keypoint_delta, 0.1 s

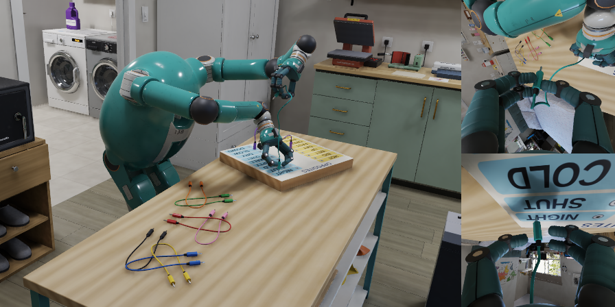R 221 630 1568, 37 70 -62, 81 8 58, 29, tips 0 -23 129, 12 22 131, -12 23 130. L 189 374 1601, -43 68 -60, 59 71 38, 3, tips 0 12 130, 12 -10 132, -12 -5 130. Base. Camera 705, 2 35 94, 100 -6 0

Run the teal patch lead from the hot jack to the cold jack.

R499501502496499496503500501t500500500i500500500m500500500 L500500500497497498503503501t500495498i500509494m500500500 B500500500
